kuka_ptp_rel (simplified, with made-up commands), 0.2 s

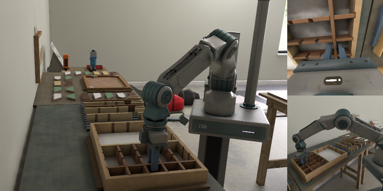R joints 2 56 -30 67 28 64 29, 675 -200 47, 0 0 -100, 89 46 0, 21. Torso joints 487. Base. Camera 1538 -55 502, -94 -20 -26, -22 97 5

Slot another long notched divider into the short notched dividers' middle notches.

PTP_REL {A1 0.02, A2 -4.09, A3 -1.00, A4 3.93, A5 -0.83, A6 0.40, A7 -1.89}
